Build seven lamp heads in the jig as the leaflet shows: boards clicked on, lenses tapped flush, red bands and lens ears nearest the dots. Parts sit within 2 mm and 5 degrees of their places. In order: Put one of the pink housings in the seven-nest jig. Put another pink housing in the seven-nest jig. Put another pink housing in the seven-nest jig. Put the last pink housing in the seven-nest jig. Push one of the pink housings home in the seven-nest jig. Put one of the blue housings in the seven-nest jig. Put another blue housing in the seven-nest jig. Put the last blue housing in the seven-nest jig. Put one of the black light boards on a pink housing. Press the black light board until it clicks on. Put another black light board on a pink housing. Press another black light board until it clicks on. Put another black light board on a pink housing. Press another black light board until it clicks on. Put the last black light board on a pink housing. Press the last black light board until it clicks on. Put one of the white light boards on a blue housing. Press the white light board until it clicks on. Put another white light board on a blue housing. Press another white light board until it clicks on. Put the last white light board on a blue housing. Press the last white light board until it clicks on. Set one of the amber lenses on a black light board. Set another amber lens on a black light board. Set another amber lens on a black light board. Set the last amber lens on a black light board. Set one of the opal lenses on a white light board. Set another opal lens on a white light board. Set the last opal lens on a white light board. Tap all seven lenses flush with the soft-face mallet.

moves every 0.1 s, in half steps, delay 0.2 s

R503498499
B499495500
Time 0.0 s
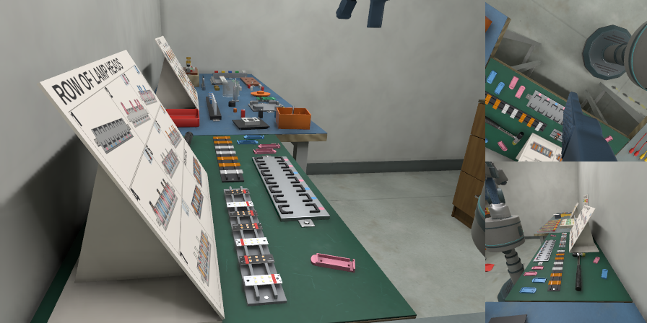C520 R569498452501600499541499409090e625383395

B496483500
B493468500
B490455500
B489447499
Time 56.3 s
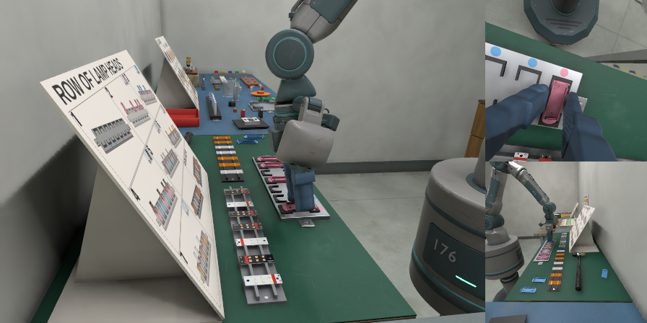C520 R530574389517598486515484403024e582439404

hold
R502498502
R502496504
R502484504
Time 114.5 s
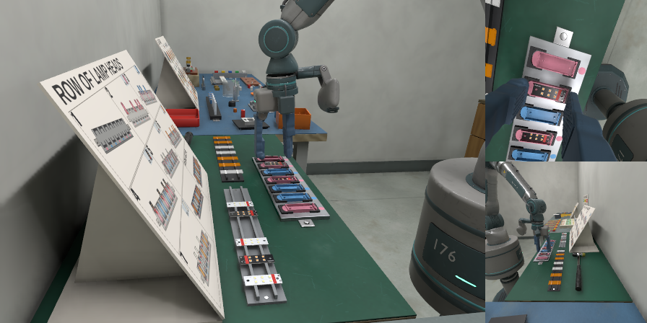C520 R527569445512599501598488513049e586439424

R455500527518498522500
R468500518512498516500
R487500506507498507500
R498504502
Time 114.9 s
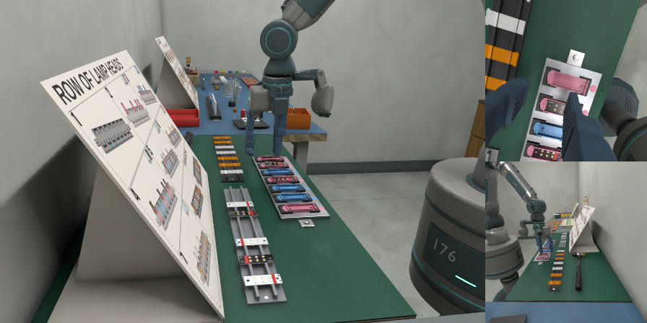C520 R518569450499599512599500514049e585439424

R502510498
R504512501
R502508498
R502504500
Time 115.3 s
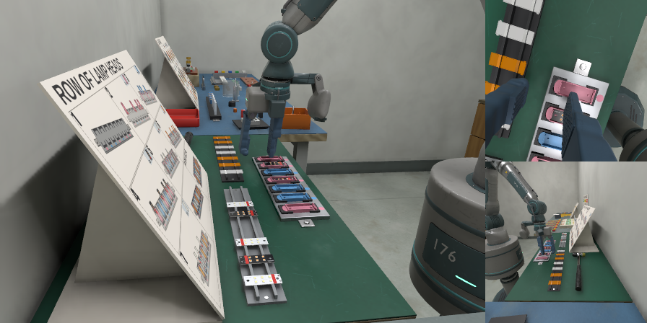C520 R517571450497599513599501515049e584439424

hold
R502498498
R503498494
R503498494
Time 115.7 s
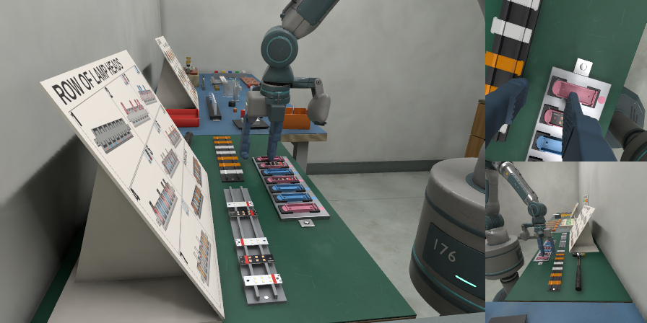C520 R517572451497599514599501515049e583440424

R503498494
R503496496
hold
R502496500
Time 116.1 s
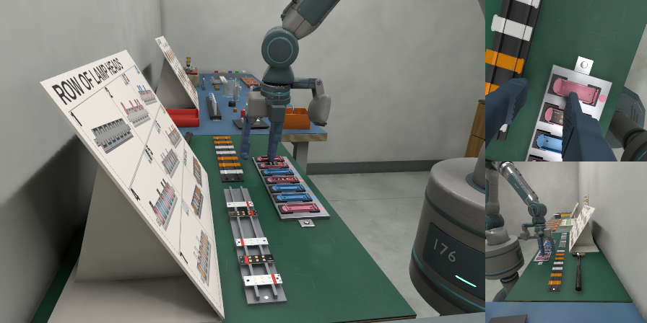C520 R518572450497599514599501515049e583440423

R502496502
R502490502
R504484499498500500500
R520482489493500493500
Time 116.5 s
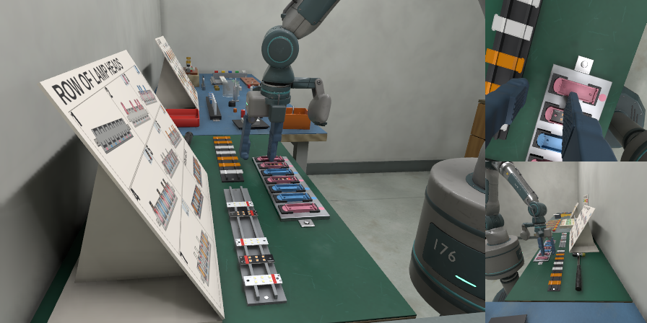C520 R518572450497599514599501515049e584439423

R537486481488502484500
R546490475485502480500
R544490476482500481500
R528492483487500488500
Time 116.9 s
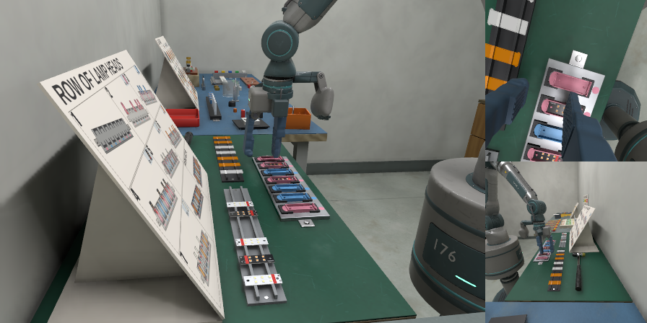C520 R522569447504600508599495514049e585439424

R513496493
hold
hold
R498498502514500503500
